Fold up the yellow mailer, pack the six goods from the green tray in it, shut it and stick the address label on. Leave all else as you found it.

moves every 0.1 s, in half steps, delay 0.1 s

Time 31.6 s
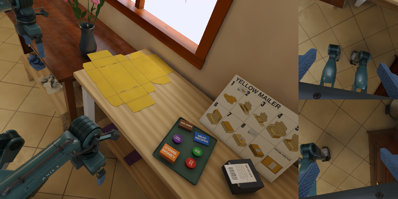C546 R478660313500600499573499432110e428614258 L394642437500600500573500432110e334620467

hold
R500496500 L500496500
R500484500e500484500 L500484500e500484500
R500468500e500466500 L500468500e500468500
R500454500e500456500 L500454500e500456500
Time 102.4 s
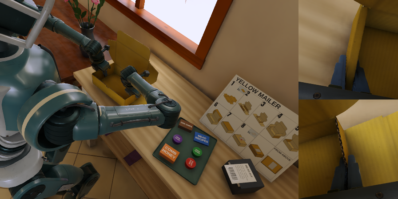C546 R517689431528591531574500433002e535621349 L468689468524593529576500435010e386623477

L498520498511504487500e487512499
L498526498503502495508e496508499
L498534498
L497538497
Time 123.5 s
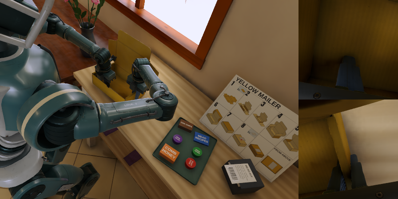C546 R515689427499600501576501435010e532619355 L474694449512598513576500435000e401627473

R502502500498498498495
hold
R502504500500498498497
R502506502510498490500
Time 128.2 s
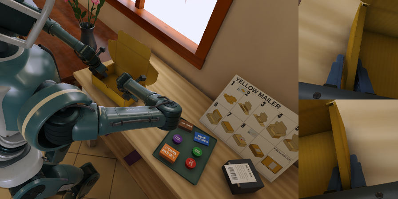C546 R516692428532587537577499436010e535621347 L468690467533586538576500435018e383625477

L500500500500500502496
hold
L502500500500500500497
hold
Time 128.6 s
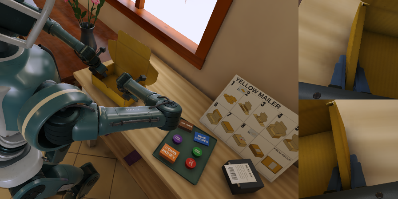C546 R516692428532587537577499436010e535621347 L468690467532587538576501435010e384625477

hold
L502502500
L502510500
L502518500
L502526500
L500536500
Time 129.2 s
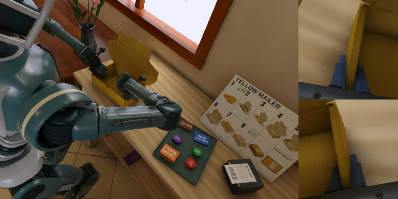C546 R516692428532587537577499436010e535621347 L468690467532586539576500435009e384625477

L500544500
L500546500
L500546500
hold
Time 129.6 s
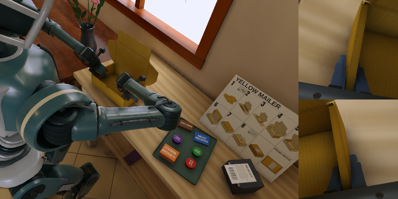C546 R516692428532587537576499436010e535621347 L468691467533586539576500435010e384626477

L500544500
L500544500498502500500
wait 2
L498544502503502505500
L498544502509502510500
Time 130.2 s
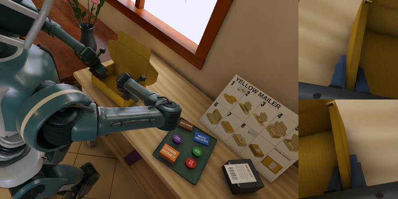C546 R516692428532587537576499436010e535621347 L468692467532586538576500436009e384626477

L497546505511502512500
L497546505511500514500
L497546505511498514508
hold
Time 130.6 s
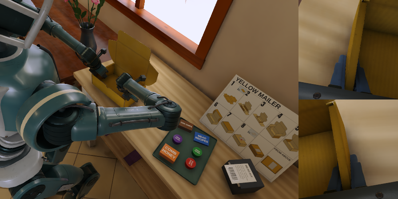C546 R516692428532587537576499436010e535621347 L468692467530586541575505434011e386626477

L497546505509496510508
hold
L497546505508494506508
hold
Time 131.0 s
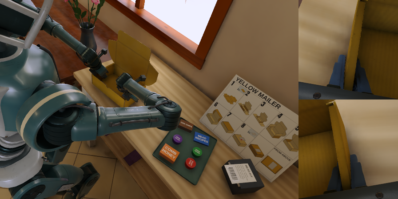C546 R516692428532587537576499436010e535621347 L467692467528587541574508433013e387625476

hold
R502512498502498498504 L498534502502494502504
R502508500502500498500 L500522502499494496500
R502504500 L502510502496494491500
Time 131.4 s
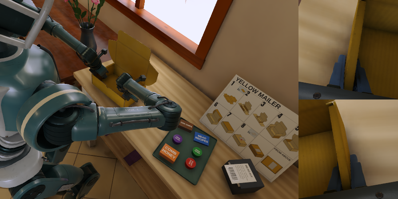C546 R516692428532587537576499436009e535621347 L467692467528587540575507434012e387625477

R500502498 L502500500495498489504
R493500487502502498500 L496498491498500490500
R486502476500504498500 L490500482501504496504
R480502468 L484500475
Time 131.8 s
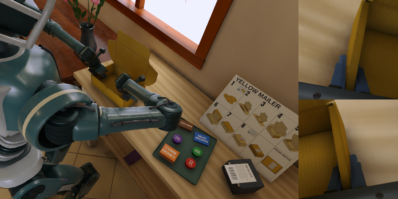C546 R515692426533587537576499435009e535621346 L467692466532587537576500435009e384626477

R481502469500504500500 L485502477502504498500
R487502480 L491502486502504498500
L497502495
hold
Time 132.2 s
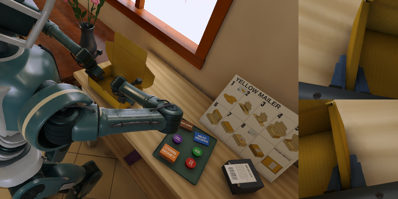C546 R511692421534586537574500433009e536621344 L464691462533587537574500433009e382626477

hold
B500498498
B500492494
B500484488
B500476482
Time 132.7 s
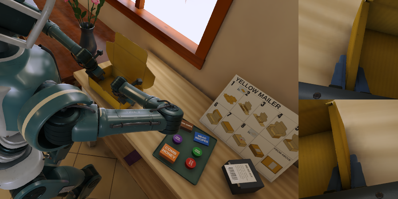C546 R512692420534587537574500432009e537621343 L466691461533587537574500433009e384626476

B499471479
B499469477
B499470478
B500475482
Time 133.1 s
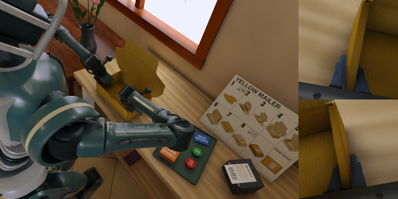C546 R524692406536587535570500428009e544621328 L480691449535587535570500429009e399626470

B500483487
B500492493
hold
hold
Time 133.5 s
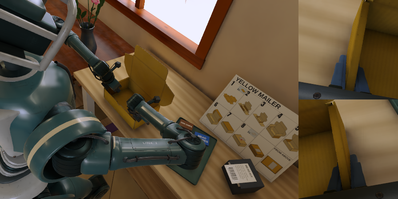C546 R533692395537587533567500425009e549621316 L490691441537587533567500426009e410626465

hold
hold
hold
R500498500500500500515 L500500500500500500490
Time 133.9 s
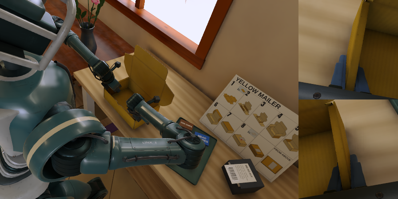C546 R532692396537587533567500426009e549621317 L490691441537587533567500426009e410626465

R500494500500500500517
R495476497
R490454492500502500507
R487430487500512508500 L500502500
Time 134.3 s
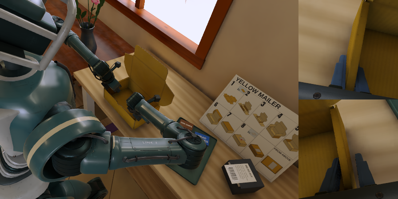C546 R532688395537587533567500425030e549620316 L490692441536587533567500426009e410626465

R488418482500526518505 L500506500
R501422477499542531500 L500512500
R517436474499552539500 L500516500
R537454473498556544500 L500518500
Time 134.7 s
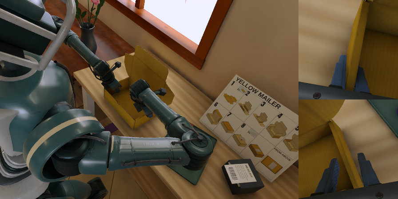C546 R531672391529592526548509413035e550613313 L490692441536588532567500426009e410626465

R551468472498556546505 L500520500
R557476473498556544500
R558476475500558543500
R559478480500556543500
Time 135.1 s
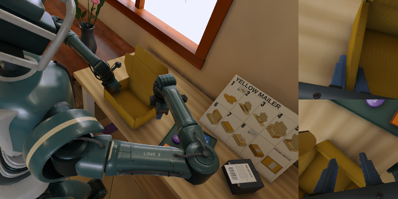C546 R541665385507598517504517402040e550612303 L490692441536588532567500426009e410626465

R563480490498556544506
R562486511497556542500
R558494532497556542500
R555500545500558543500
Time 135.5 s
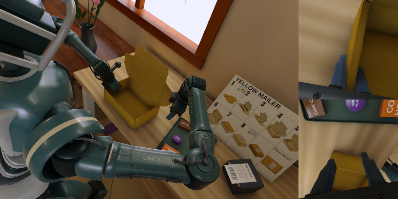C546 R554661384483597519459511409046e550613300 L490692441536588532567500426009e410626465

R553500554499556541506e497508552
R552500566499546533500
R544500578499534523500
R509502578499518513500
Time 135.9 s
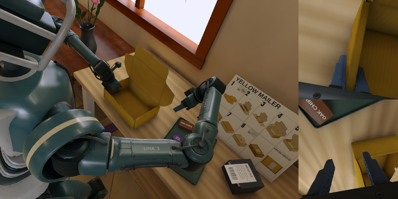C546 R565661396465589529429494430052e550615312 L490692441536588533567500426009e410626465

R477502569
R475502545
hold
hold
